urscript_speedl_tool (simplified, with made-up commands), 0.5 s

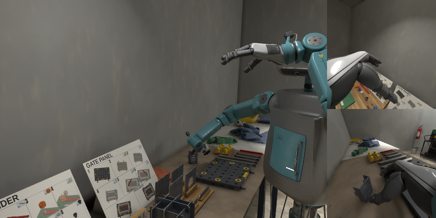R 232 594 1767, -25 71 66, 93 0 36, 71, tips 15 6 125, 21 91 126, 4 93 125. L 234 15 929, -64 49 59, 76 30 57, 96, tips 15 12 123, 21 -106 124, 4 -106 125. Camera 686, 0 17 99, 100 -1 0

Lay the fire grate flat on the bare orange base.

right: speedl(in_tool([0.008, -0.003, 0.039, 0.01, 0.00, -0.01]), a=5)
right: rq_move(50)
right: set_thumb([0.000, 0.001, -0.001])
right: set_index([0.000, -0.005, -0.001])
right: set_middle([0.000, -0.002, 0.000])
left: speedl(in_tool([0.000, 0.000, 0.000, 0.00, 0.00, 0.00]), a=5)
left: rq_move(0)
left: set_thumb([0.000, 0.000, 0.000])
left: set_index([0.000, 0.000, 0.000])
left: set_middle([0.000, 0.000, 0.000])
